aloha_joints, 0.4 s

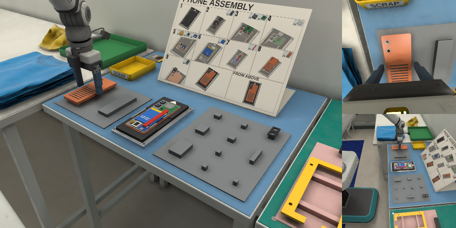R joints -40 48 87 0 45 33, 531 389 31, 0 -1 -100, 12 -99 1, 84. Torso joints 487. Base. Camera 137 -374 450, 59 60 -54, 70 -71 -2
[-0.693, 0.845, 1.515, -0.008, 0.789, 0.578, 0.76, 0.487, 0.000, 0.000, 0.000]

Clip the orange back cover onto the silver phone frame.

[-0.693, 0.854, 1.514, -0.008, 0.779, 0.578, 0.76, 0.487, 0.000, 0.000, 0.000]
